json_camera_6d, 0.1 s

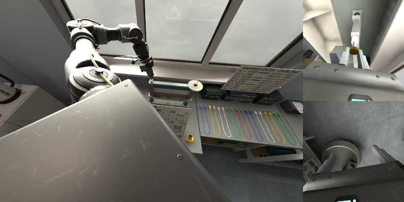R 239 854 580, 0 55 83, -17 82 -55, 110. L -1 -188 747, 33 62 71, 38 -78 51, 25. Base. Head 55 57. Camera 1608, 0 -55 -83
{"right": {"position": [0.239, 0.854, 0.580], "rotation": [0.985, 0.143, -0.093, -0.171, 0.820, -0.547], "gripper": 0.110}, "left": {"position": [-0.001, -0.188, 0.747], "rotation": [-0.865, -0.100, 0.492, 0.377, -0.776, 0.506], "gripper": 0.025}, "base": [0.000, 0.000, 0.000], "head": [0.957, 0.988]}

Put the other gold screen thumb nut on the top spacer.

{"right": {"position": [0.239, 0.854, 0.580], "rotation": [0.985, 0.143, -0.093, -0.171, 0.820, -0.547], "gripper": 0.110}, "left": {"position": [0.000, -0.185, 0.751], "rotation": [-0.867, -0.103, 0.487, 0.378, -0.774, 0.509], "gripper": 0.001}, "base": [0.000, 0.000, 0.000], "head": [0.957, 0.988]}
